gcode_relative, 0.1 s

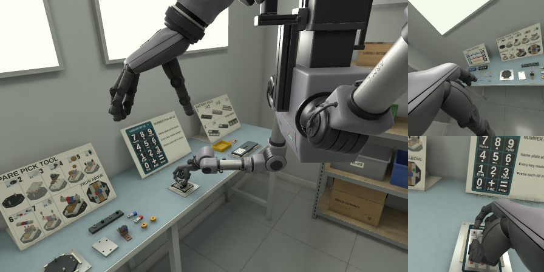R 498 -344 35, 37 30 -88, 64 -76 0, 9, tips 13 30 111, 22 64 110, 5 44 74, -11 40 66, -27 38 59. L 411 317 631, 0 0 -100, -100 0 0, 96, tips 15 12 123, 26 -105 124, 5 -106 125, -16 -106 122, -40 -102 103. Base. Camera 306 742 759, 5 -92 -39, -100 -4 -3

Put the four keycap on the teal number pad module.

T1 G91 G1 X-2.2 Y-17.2 Z3.5 A-1.2 B1.0 C2.2 S10.3
